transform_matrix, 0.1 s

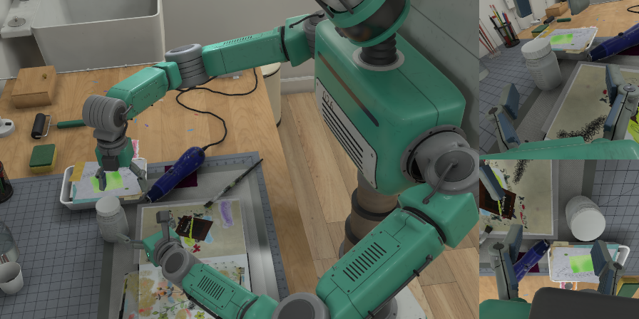R 591 -174 917, 0 0 -100, 92 -40 0, 88. L 568 -96 851, 28 -94 -21, -96 -28 0, 105. Base. Camera 575 894 1851, -19 -74 -65, -95 29 -5
right matrix: 0.398 0.917 -0.003 0.591 0.917 -0.398 -0.002 -0.174 -0.003 -0.002 -1.000 0.917; gripper: 0.088
left matrix: 0.060 -0.959 0.278 0.568 -0.199 -0.285 -0.938 -0.096 0.978 0.001 -0.208 0.851; gripper: 0.105
base: 0.000 0.000 0.000

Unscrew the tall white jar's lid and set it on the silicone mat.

right matrix: 0.398 0.917 -0.002 0.590 0.917 -0.398 -0.003 -0.175 -0.004 -0.001 -1.000 0.917
left matrix: 0.059 -0.959 0.279 0.567 -0.198 -0.285 -0.938 -0.096 0.978 0.000 -0.207 0.852
base: 0.034 -0.011 0.000
